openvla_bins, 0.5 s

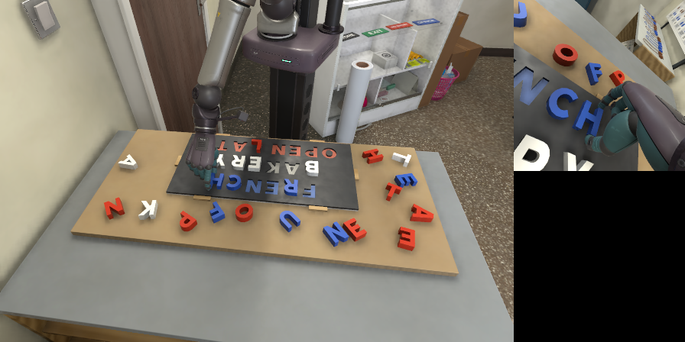R -133 22 877, 2 70 71, -16 71 -69, 32, tips 15 14 125, 15 79 125, 7 45 62, -10 42 56, -22 41 51. Base. Camera 682, -2 -70 -71

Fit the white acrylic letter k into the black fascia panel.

121 117 111 128 126 126 117 128 122 128 128 134 128 128 128 136 128 127 134 128 127 132 128 128 128
